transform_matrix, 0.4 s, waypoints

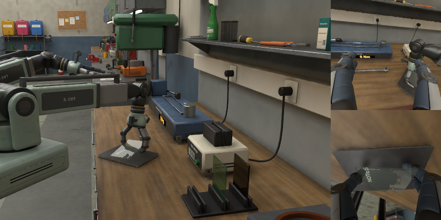R 537 -240 35, -22 -1 -98, 2 -100 0, 83, tips 0 -55 145, 12 44 146, -12 48 146. L 614 7 316, 57 -77 -29, -79 -61 6, 126, tips 0 75 145, 12 -74 147, -12 -74 147. Camera -502 -1063 520, 82 52 -24, 54 -84 0
right matrix: 0.976 0.016 -0.216 0.537 0.016 -1.000 -0.005 -0.240 -0.216 0.002 -0.976 0.035; gripper: 0.083; thumb: 0.000 -0.055 0.145; index: 0.012 0.044 0.146; middle: -0.012 0.048 0.146
left matrix: 0.224 -0.789 0.573 0.614 -0.196 -0.612 -0.766 0.007 0.955 0.059 -0.291 0.316; gripper: 0.126; thumb: 0.000 0.075 0.145; index: 0.012 -0.074 0.147; middle: -0.012 -0.074 0.147

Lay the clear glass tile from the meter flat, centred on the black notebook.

right matrix: 0.973 0.016 -0.229 0.537 0.016 -1.000 -0.003 -0.239 -0.229 -0.001 -0.973 0.033; gripper: 0.097; thumb: 0.000 -0.062 0.145; index: 0.012 0.055 0.146; middle: -0.012 0.057 0.146
left matrix: 0.223 -0.789 0.573 0.613 -0.196 -0.612 -0.766 0.007 0.955 0.059 -0.291 0.316
